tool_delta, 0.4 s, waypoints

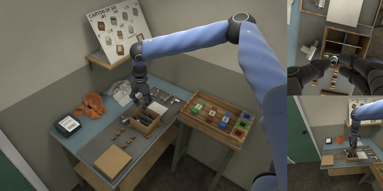R -19 796 814, 1 100 0, 87 -1 -49, 14, tips 0 -19 176, 15 17 177, -15 19 179. Base. Camera 988, 0 67 75, 100 0 0

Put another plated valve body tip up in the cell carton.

R589516475499499562546t500474500i500527501m500525499 B500500500
